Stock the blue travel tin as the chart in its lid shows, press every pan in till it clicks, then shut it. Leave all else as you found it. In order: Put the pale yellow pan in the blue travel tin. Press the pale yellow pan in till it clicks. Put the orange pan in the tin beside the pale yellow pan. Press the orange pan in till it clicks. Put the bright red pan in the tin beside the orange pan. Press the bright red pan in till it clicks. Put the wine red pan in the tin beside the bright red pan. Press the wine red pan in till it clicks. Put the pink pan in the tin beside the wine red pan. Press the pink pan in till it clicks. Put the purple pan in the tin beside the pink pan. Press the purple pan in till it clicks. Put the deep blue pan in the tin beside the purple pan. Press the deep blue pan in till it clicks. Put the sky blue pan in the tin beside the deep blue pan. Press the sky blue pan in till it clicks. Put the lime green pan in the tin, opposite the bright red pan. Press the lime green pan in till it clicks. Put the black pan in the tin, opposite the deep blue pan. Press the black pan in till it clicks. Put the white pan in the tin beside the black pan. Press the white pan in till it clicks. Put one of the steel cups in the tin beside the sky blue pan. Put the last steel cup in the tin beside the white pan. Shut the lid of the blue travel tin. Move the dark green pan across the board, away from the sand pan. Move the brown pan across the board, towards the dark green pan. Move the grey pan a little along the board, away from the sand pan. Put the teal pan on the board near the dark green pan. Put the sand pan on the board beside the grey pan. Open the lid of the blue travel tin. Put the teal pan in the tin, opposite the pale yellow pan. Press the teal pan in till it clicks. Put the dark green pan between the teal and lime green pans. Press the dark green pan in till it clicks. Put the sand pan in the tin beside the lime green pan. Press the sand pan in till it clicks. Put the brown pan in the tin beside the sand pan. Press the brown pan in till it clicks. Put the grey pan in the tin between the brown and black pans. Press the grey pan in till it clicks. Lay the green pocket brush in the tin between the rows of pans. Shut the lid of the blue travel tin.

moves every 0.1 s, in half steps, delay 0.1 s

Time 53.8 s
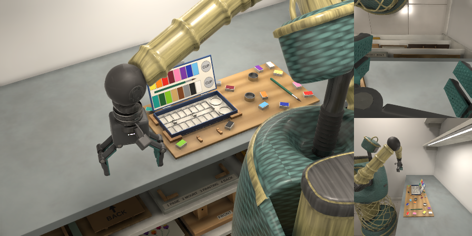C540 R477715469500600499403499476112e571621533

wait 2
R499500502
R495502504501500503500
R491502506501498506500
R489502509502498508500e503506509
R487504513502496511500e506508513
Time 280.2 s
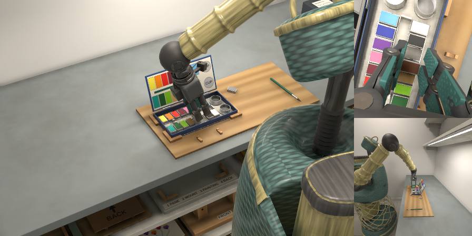C540 R519750559530594516549500413029e597623550

R500514500e495504504
R500510500e496504502
R500506500e499502502
Re499502502
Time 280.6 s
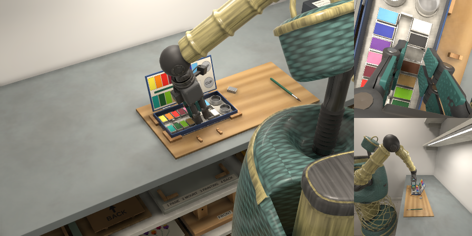C540 R519752559530594517549500413029e596624551

hold
hold
R501502498500500500510
R501502498500500500503
R500498500
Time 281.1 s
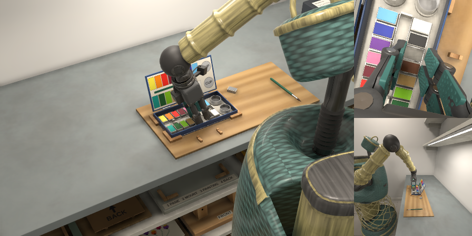C540 R519752559530594517549500413037e596624551

R501490498
R503486502
R512488508
R514494507
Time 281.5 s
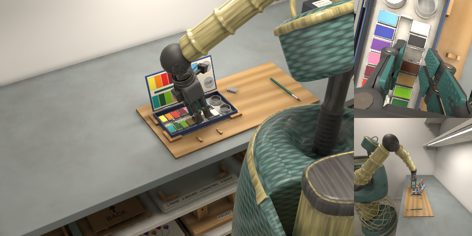C540 R521750560530594517549500413032e598623551

R509498504
hold
hold
R500500500500500500468
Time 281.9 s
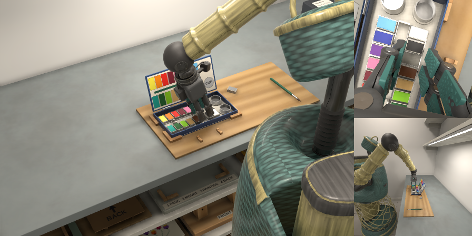C540 R522750560530594517549500413032e599622551

hold
hold
hold
hold
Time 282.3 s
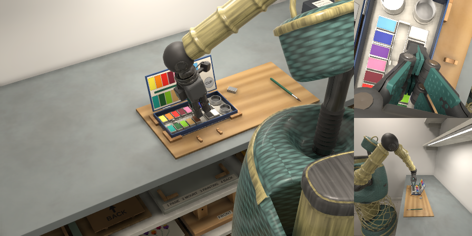C540 R522750560530594516549500413000e599622551

hold
R500506500
R502520501
R502526501
R502524501
